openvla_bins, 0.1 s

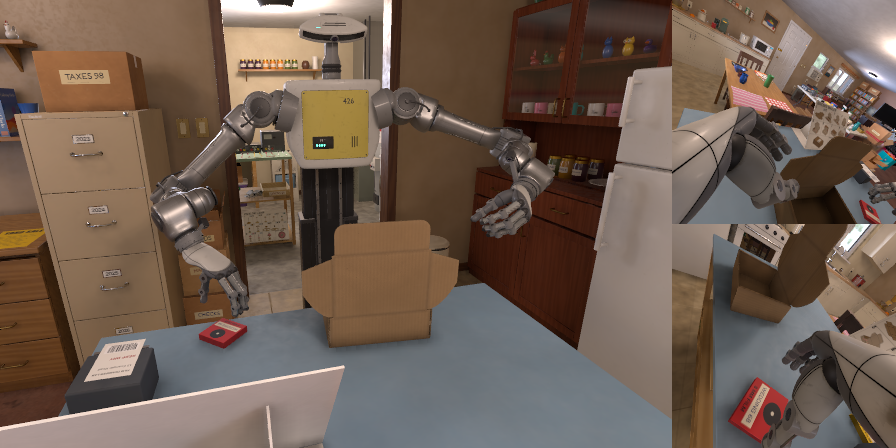R -265 183 921, 2 95 31, 90 12 -42, 96, tips 9 -5 134, 25 107 135, 6 107 135, -12 108 131. L 341 -9 914, -89 46 3, -13 -31 94, 35, tips 14 -25 134, 25 -77 135, 6 -76 135, -11 -77 131. Base. Camera 542, -2 -95 -31

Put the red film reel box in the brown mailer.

128 128 128 128 128 128 235 128 128 128 128 128 128 128 128 128 128 128 128 128 128 128 128 128 128 86 128 128 128 128 128 128 128 128 128 128 128 128 128 128 128
